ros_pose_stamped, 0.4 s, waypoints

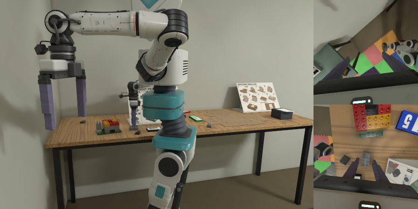R 316 -248 829, 0 0 -100, 43 -90 0, 51. L 186 597 1092, 0 0 -100, 0 -100 0, 128. Base. Camera -221 1113 1257, 26 -95 -20, -96 -27 1
right_pose: {position: {x: 0.3163, y: -0.2477, z: 0.8286}, orientation: {x: -0.975, y: -0.223, z: -0.001, w: 0.001}}
right_gripper: {position: 0.0511}
left_pose: {position: {x: 0.1857, y: 0.5967, z: 1.0916}, orientation: {x: 1.000, y: 0.000, z: 0.000, w: 0.000}}
left_gripper: {position: 0.1280}
base: {forward: 0.0000, left: 0.0000, turn_left: 0.000}

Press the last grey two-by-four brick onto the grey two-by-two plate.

right_pose: {position: {x: 0.3172, y: -0.2486, z: 0.8092}, orientation: {x: -0.975, y: -0.223, z: -0.001, w: 0.001}}
left_pose: {position: {x: 0.1856, y: 0.5967, z: 1.0916}, orientation: {x: 1.000, y: 0.000, z: 0.000, w: 0.000}}
